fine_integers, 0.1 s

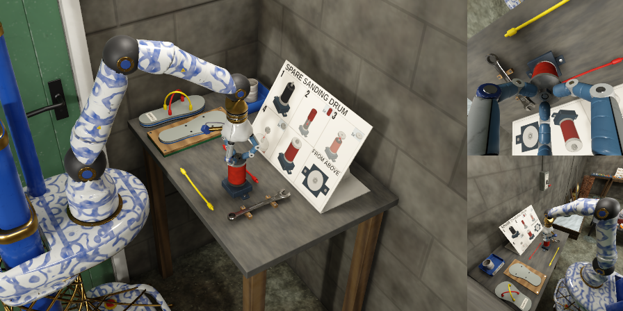R 475 -114 121, 1 0 -100, 84 54 0, 26, tips 0 -21 132, 18 11 132, -18 10 132. Base. Camera -240 -1244 1248, 41 65 -64, 85 -53 0
47478,-11395,12093,14968,27542,-5,2589,0,-2103,13234,1816,1093,13239,-1811,985,13217,0,0,0

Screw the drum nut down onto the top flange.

47485,-11388,12071,8257,30241,19,2588,0,-2095,13234,1872,1078,13300,-1819,994,13210,-4,-5,-3
